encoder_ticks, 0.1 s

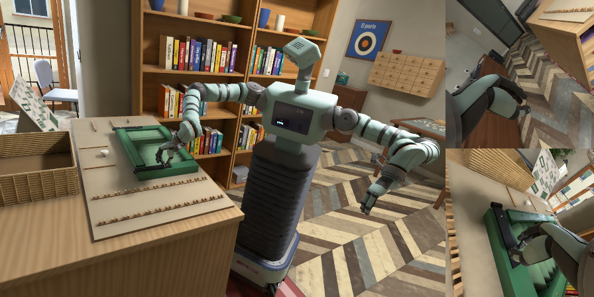R joints 88 57 -86 78 106 -119 169, 587 -339 68, 0 -1 -100, 5 -100 1, 22, tips 19 34 102, 18 76 105, 6 61 110. L joints 37 86 -17 103 106 -73 26, 520 402 162, 0 0 -100, -94 34 0, 12, tips 12 -27 104, 20 -51 105, 6 -52 105. Torso joints 192. Base. Camera 1352 296 600, -82 -41 -40, -50 86 13
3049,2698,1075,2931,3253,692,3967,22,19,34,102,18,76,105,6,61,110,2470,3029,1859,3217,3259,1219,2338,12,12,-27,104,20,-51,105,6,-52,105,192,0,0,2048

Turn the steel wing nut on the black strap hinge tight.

3154,2680,893,2895,3346,787,3976,8,25,46,97,18,76,105,3,42,104,2469,3033,1861,3221,3259,1220,2342,12,13,-27,104,20,-51,105,6,-52,105,191,0,0,2048
